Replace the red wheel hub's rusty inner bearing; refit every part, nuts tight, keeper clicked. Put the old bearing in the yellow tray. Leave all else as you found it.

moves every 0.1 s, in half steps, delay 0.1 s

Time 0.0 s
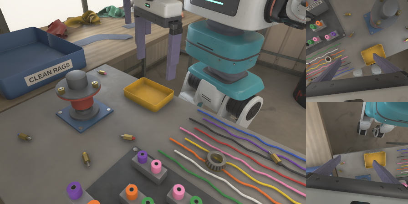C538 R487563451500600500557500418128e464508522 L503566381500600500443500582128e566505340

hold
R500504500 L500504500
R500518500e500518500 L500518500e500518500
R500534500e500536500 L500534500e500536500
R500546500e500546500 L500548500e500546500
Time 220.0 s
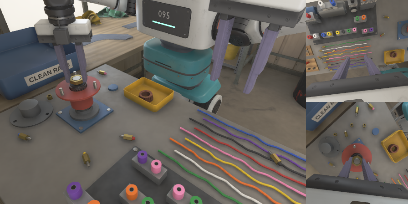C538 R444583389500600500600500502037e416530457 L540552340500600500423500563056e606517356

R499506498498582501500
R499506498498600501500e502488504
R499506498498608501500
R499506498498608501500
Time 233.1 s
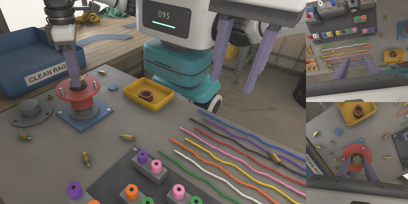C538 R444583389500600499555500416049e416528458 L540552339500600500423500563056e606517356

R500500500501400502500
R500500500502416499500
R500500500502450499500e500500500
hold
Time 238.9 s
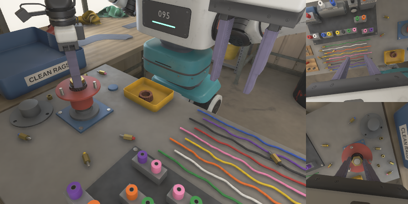C538 R444584389499600500445500583049e422513460 L540552339500600500423500563056e606517356

R500500500500390500500
R500500500500388500500
R500500500500388500500
R499500498500390500500e494516496
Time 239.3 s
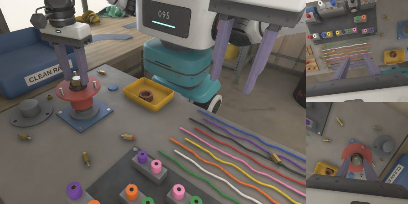C538 R444583389499600500401499515049e419518460 L540552339500600500423500563056e606517356

R500500500500392500500
R502500499500400500500
R500502500502416499500
R500500500502452499500
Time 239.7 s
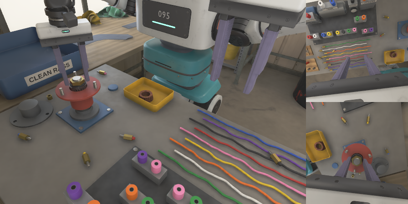C538 R444584389500600500417500445049e418522459 L540552340500600500423500563056e606517356

R500500500500484500500
hold
R500500500500500500460
R500500500500500500460
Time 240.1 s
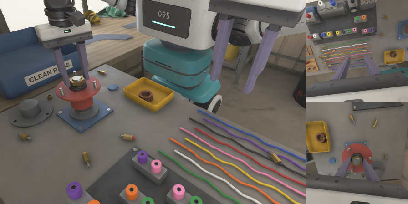C538 R444584389500600500421500439047e418522459 L540552340500600500423500563056e606517356

R500500500500500500460
R497500499500500500462
hold
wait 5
R499500498500530500500
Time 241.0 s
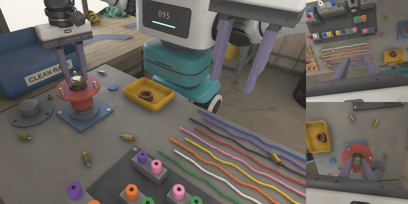C538 R444584389500600500421500438037e418522459 L540552340500600500423500563056e606517356

R499500498500562500500
R499500498498586501500e508478503
R497500499498602501500
R499500498498610501500
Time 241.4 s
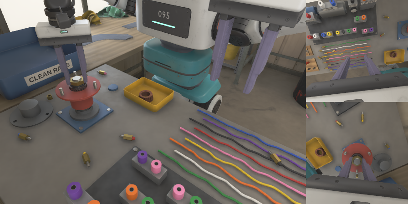C538 R444584389500600500400500493037e419519460 L540552340500600500423500563056e606517356

R499500498498612501500
R499500498498612501500
R499500498499612503500e512476503
R499500498499610503500
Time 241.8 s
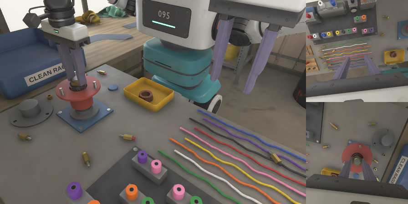C538 R444584389500600500429500570037e421515460 L540552340500600500423500563056e606517356

R499500498499610503500
R499500498499612503500e517472504
R499500498499608503500
R499500498501592502500
